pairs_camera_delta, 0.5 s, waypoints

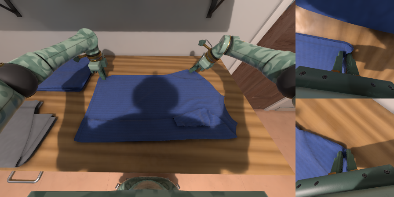R 269 -176 654, -39 28 87, 58 -66 47, 12. L -257 -128 626, 0 58 81, 0 -81 58, 12. Base. Head 0 54. Camera 1208, 0 -58 -81

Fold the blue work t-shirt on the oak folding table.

R: position x=-4 y=+4 z=-1 rotation rx=-0.1 ry=+0.3 rz=-0.3 grip=-11 | L: position x=+0 y=+7 z=+0 rotation rx=+0.0 ry=+0.0 rz=+0.1 grip=-11 | base forward=+0 left=+0 turn_left=+0.0 | head pan=+0.0 tilt=-1.0
